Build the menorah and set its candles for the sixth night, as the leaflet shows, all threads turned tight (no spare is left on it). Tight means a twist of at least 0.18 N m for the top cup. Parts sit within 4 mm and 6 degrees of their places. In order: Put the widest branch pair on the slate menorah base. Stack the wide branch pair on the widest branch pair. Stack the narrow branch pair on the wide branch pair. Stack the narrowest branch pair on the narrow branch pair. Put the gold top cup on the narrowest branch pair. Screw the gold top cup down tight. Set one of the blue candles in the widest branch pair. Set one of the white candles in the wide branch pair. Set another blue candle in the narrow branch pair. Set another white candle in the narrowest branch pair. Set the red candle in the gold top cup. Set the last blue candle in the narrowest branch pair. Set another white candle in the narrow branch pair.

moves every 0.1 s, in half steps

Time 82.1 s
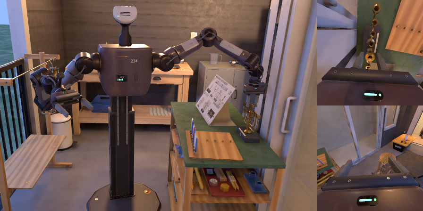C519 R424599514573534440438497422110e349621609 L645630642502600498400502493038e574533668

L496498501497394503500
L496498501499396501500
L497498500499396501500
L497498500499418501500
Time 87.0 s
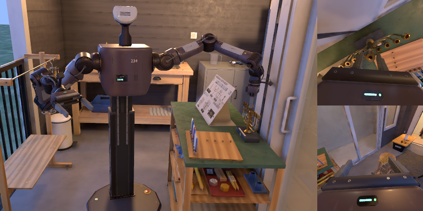C519 R424599514573534440438497422110e349621609 L645630642502600498450499413038e577541673

hold
hold
L497496503
hold
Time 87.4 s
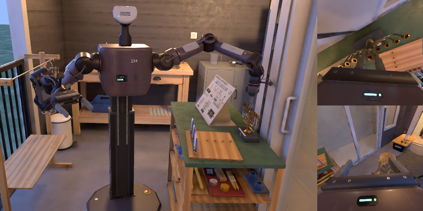C519 R424599514573534440438497422110e349621609 L645630642502600498450499413027e577541673

L497496503501524499493
L497496503501566499504
L497496503501596496500
L497496503501604496500
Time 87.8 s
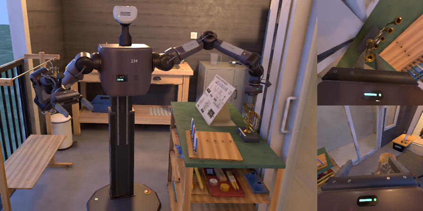C519 R424599514573534440438497422110e349621609 L645630642502600497413500451027e576537671

L497496503503606497500
L497496503504606496500
L497496503503606494500
L497496503501606496500
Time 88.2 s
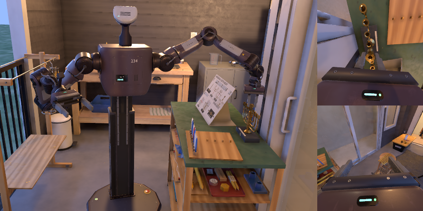C519 R424599514573534440438497422110e349621609 L645630642501600497405502530027e574531666

L496496501503580497500
L496496501503538497500
hold
hold
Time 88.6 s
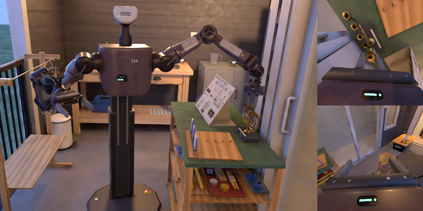C519 R424599514573534440438497422110e349621609 L645630642502600498416502554027e573528663

L494496503499498499511
hold
hold
hold
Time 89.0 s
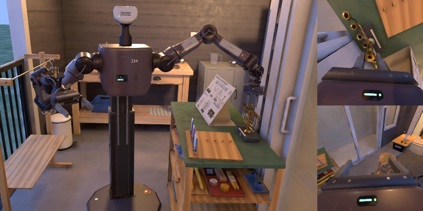C519 R424599514573534440438497422110e349621609 L645630642502600498416502554038e573528663

hold
hold
L500500500500492500500
L500500500499456501500e507516513
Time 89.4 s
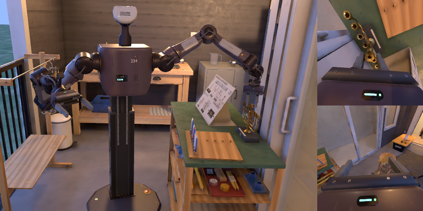C519 R424599514573534440438497422110e349621609 L645630642502600498412503548038e573528663

L499498501497416503500
L497498503497398503500
L497498503499394501500
L496498501499394501500
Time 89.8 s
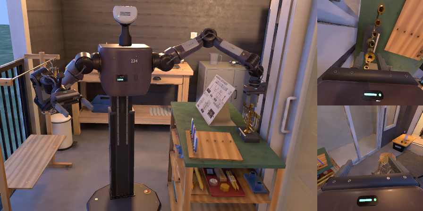C519 R424599514573534440438497422110e349621609 L645630642502600498401501483038e575534668

L497496500499394501500
L497498500497396503500
L499498501497402503500
L497498503499440501500
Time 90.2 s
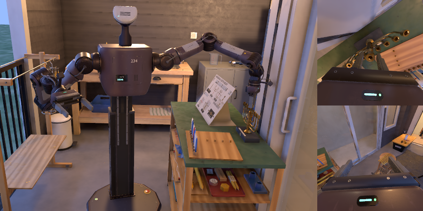C519 R424599514573534440438497422110e349621609 L645630642502600497447498415038e576539672

L496498501500480500500
L496498501
L496498501500500500482
hold
hold
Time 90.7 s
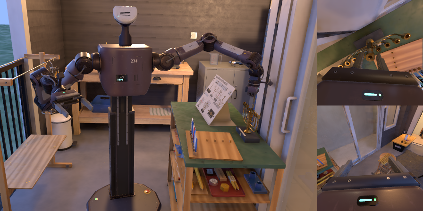C519 R424599514573534440438497422110e349621609 L645630642502600498451499413038e576540673

hold
hold
hold
L499496501500508500500
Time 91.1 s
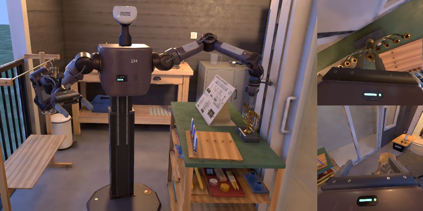C519 R424599514573534440438497422110e349621609 L645630642502600498451499413027e576540673

L499496501501546499500
L499496501501586496500e496482490
L499496501501602496500
L499496501501604496500
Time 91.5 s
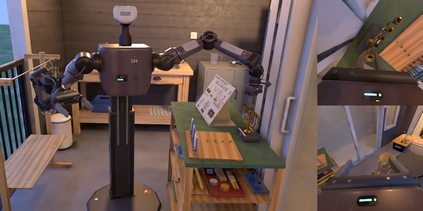C519 R424599514573534440438497422110e349621609 L645630642502600497413500451027e576537671

L499496501503606497500
L496496501504606496500
L496496501503606494500
L496496501501598496504
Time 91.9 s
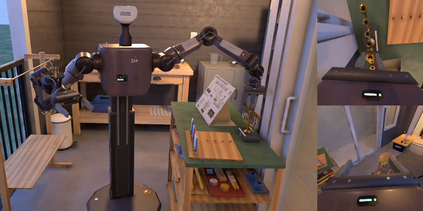C519 R424599514573534440438497422110e349621609 L645630642502600498404502529027e573530665

L496496501500560497500
hold
L494496500500502500500
hold
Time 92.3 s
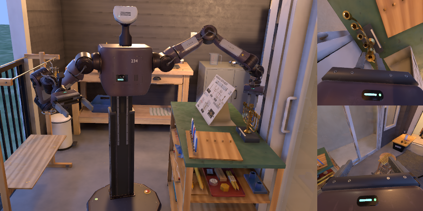C519 R424599514573534440438497422110e349621609 L645630642502600498416502554027e573528663

hold
hold
L494496500499498499511
hold
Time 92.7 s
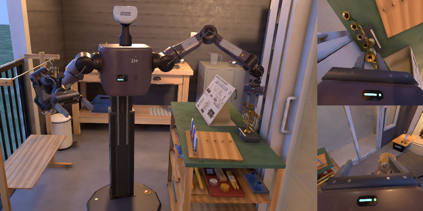C519 R424599514573534440438497422110e349621609 L645630642502600498416503554038e573528663

L497498503
L499500504500500500500
L500500503500476500500
L499498501499432501500
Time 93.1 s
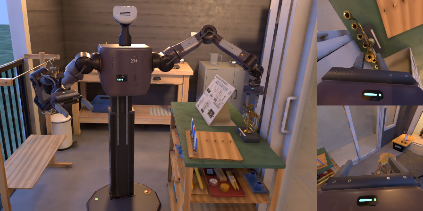C519 R424599514573534440438497422110e349621609 L645630642502600498412503548038e573529664

L496498501497404503500e510528527
L496498501497396503500
L499498501499394501500
L499496501499394501500
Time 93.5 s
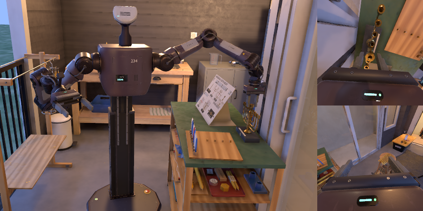C519 R424599514573534440438497422110e349621609 L645630642502600498402501483038e575535669

L496498501497396503500
L496498501497396503500
L497498503499418501500
L499498501500462500500
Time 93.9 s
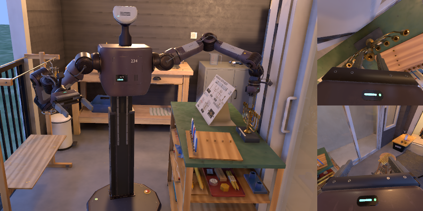C519 R424599514573534440438497422110e349621609 L645630642502600497447499415038e576540673

L497498500500492500500
hold
L496496501500500500482
hold
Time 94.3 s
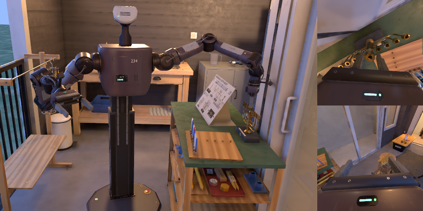C519 R424599514573534440438497422110e349621609 L645630642502600498451499413038e577540673

hold
hold
hold
hold
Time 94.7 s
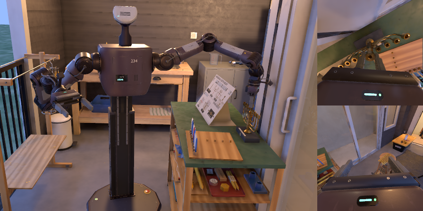C519 R424599514573534440438497422110e349621609 L645630642502600498451499413027e577540673

hold
hold
L499498501500524500500
L499498501501568499500
L499498501501596496500
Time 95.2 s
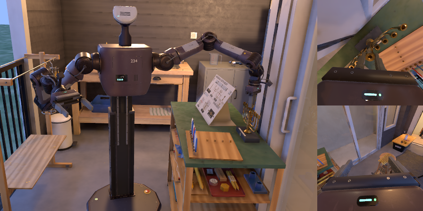C519 R424599514573534440438497422110e349621609 L645630642501600498424500434027e576539672

L499498501501604496500
L499498501503606497500
L497498503503606497500
L496498501501606496500e493478482
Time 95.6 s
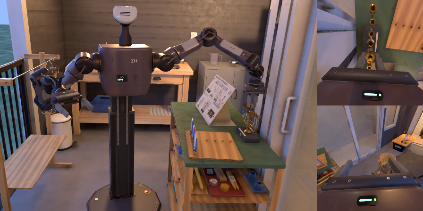C519 R424599514573534440438497422110e349621609 L645630642501600497400501509027e574532667

L496498501503606494500
L496498501501582496500
L496498501501538499500
L494498500500508500504
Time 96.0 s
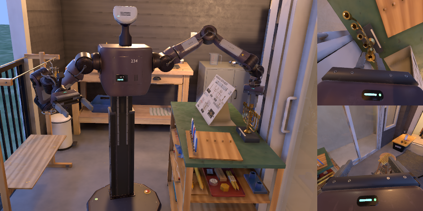C519 R424599514573534440438497422110e349621609 L645630642502600498416502554027e573529663

hold
hold
L496498501499498499500
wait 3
L494498500499498499511
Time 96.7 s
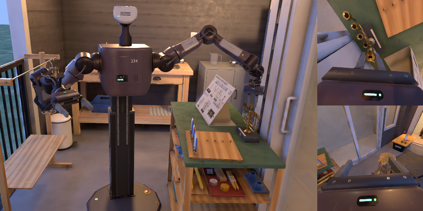C519 R424599514573534440438497422110e349621609 L645630642502600498416502554033e573529663

hold
hold
hold
L500498503499476501500
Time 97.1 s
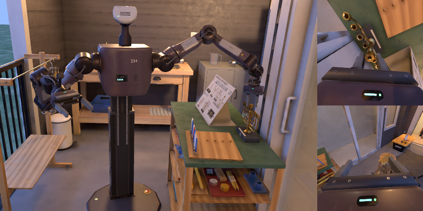C519 R424599514573534440438497422110e349621609 L645630642502600498414503552038e573529664

L499498501499432501500
L497498503499404501500
L497498503497396503500
L497498503497394503500
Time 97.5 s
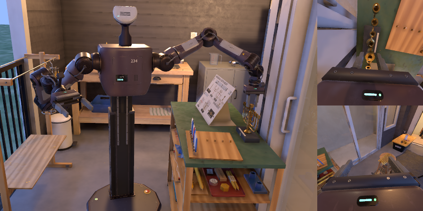C519 R424599514573534440438497422110e349621609 L645630642502600497401501483038e574533668

L497498500499394501500e512534522
L497498500499394501500
L497498500497396503500
L496498501499420501500
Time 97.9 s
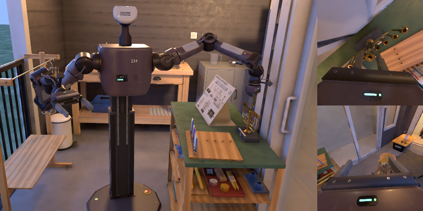C519 R424599514573534440438497422110e349621609 L645630642502600497442499418038e576540673

L497496503500462500500
hold
L496498501500500500500
L496498501500500500483
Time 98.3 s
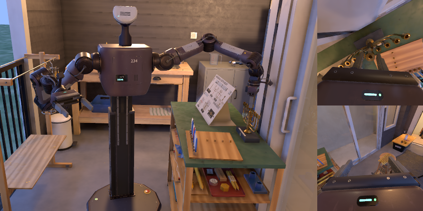C519 R424599514573534440438497422110e349621609 L645630642502600498451499413038e577541673

L499498501
hold
hold
hold
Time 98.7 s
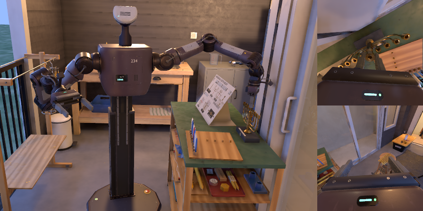C519 R424599514573534440438497422110e349621609 L645630642502600498451499413027e577541673

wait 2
L497498503500500500493
L497498503500526500504
L497498503501568499500
L497498503503596497500
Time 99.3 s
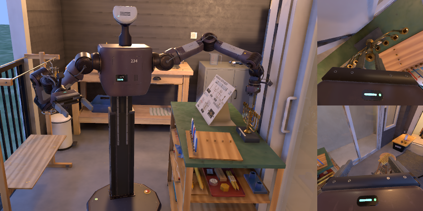C519 R424599514573534440438497422110e349621609 L645630642502600498431499427026e576539672

L497498503503604497500
L497498503503606497500
L497498503501606496500
L497498503501606496500
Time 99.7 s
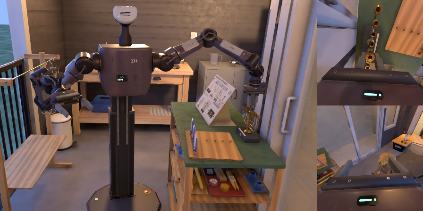C519 R424599514573534440438497422110e349621609 L645630642501600497400501499026e574533668

L497498503503606494500
L496498501503582497500
L494498500501540499500
hold
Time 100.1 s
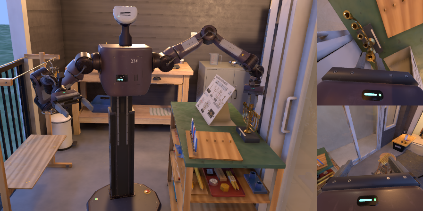C519 R424599514573534440438497422110e349621609 L645630642502600498415502553026e573529663

hold
L494498503499498499513
hold
hold
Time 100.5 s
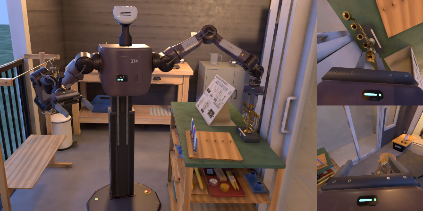C519 R424599514573534440438497422110e349621609 L645630642502600498416503554025e573528663

L496498501500498500500
L497496500
hold
L499498501500492500500
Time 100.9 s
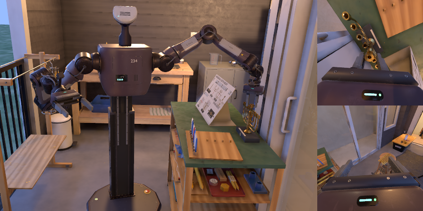C519 R424599514573534440438497422110e349621609 L645630642502600498416503554038e573528663

L499498501499456501500e507516515
L499498501497418500500
L499498501497400500500
L497498503497404503500
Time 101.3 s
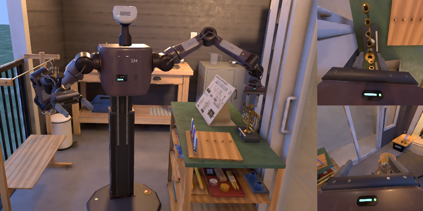C519 R424599514573534440438497422110e349621609 L645630642502600498400503504038e574532668

L496498501499442501500
L497498500500480500500
hold
L496496501500502500482
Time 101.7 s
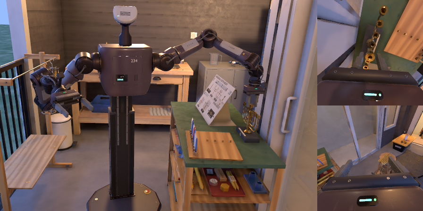C519 R424599514573534440438497422110e349621609 L645630642502600498403502478038e575534669

hold
hold
L499498501
hold
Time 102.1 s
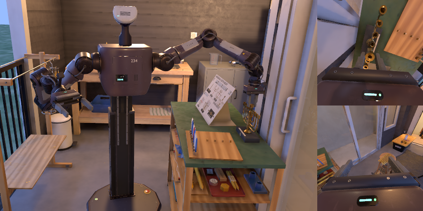C519 R424599514573534440438497422110e349621609 L645630642502600498402501479030e575534669

hold
L496498501500506500500
L496498501501536499500
L496498501501562499500
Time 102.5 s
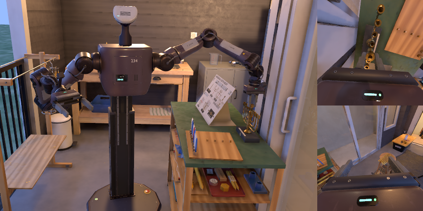C519 R424599514573534440438497422110e349621609 L645630642502600498401501484025e574533668

L496498501501548499500
hold
hold
L496498499500532497500
